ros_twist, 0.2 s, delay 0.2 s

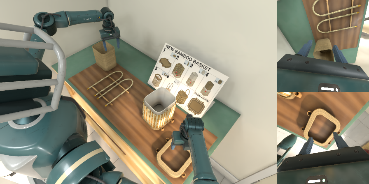R 421 -325 129, -1 1 -100, 71 -70 -1, 68. L 571 348 247, 1 0 -100, -91 41 -1, 69. Base. Camera 75 -399 901, 43 45 -78, 72 -70 0

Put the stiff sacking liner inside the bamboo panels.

right_twist: {linear: {x: -0.033, y: 0.004, z: -0.062}, angular: {x: 0.01, y: 0.00, z: -1.32}}
right_gripper: {position: 0.068}
left_twist: {linear: {x: 0.033, y: 0.236, z: -0.048}, angular: {x: 0.02, y: 0.00, z: 0.72}}
left_gripper: {position: 0.069}
cmd_vel: {linear: {x: 0.000, y: 0.000}, angular: {z: 0.00}}
